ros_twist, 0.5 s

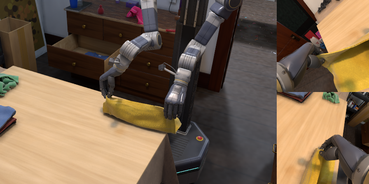R 583 -156 109, 28 22 -93, -5 -97 -25, 0, tips 17 45 123, 21 60 126, 3 54 125, -12 50 122, -28 53 109. L 583 142 108, 8 1 -100, -100 -2 -8, 0, tips 12 -49 121, 22 -57 127, 3 -57 127, -12 -48 122, -27 -50 109. Base. Camera 1672 468 943, -77 -34 -54, -43 90 5

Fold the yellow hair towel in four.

right_twist: {linear: {x: -0.070, y: 0.005, z: -0.032}, angular: {x: 0.07, y: 0.00, z: 0.02}}
right_gripper: {position: 0.000}
right_thumb: {thumb_x: 0.000, thumb_y: 0.000, thumb_z: 0.000}
right_index: {index_x: 0.000, index_y: 0.000, index_z: 0.000}
right_middle: {middle_x: 0.000, middle_y: 0.000, middle_z: 0.000}
right_ring: {ring_x: 0.000, ring_y: 0.000, ring_z: 0.000}
right_little: {little_x: 0.000, little_y: 0.000, little_z: 0.000}
left_twist: {linear: {x: -0.050, y: 0.004, z: -0.033}, angular: {x: 0.01, y: -0.41, z: 0.01}}
left_gripper: {position: 0.000}
left_thumb: {thumb_x: 0.000, thumb_y: 0.000, thumb_z: 0.000}
left_index: {index_x: 0.000, index_y: 0.000, index_z: 0.000}
left_middle: {middle_x: 0.000, middle_y: 0.000, middle_z: 0.000}
left_ring: {ring_x: 0.000, ring_y: 0.000, ring_z: 0.000}
left_little: {little_x: 0.000, little_y: 0.000, little_z: 0.000}
cmd_vel: {linear: {x: 0.000, y: 0.000}, angular: {z: 0.000}}
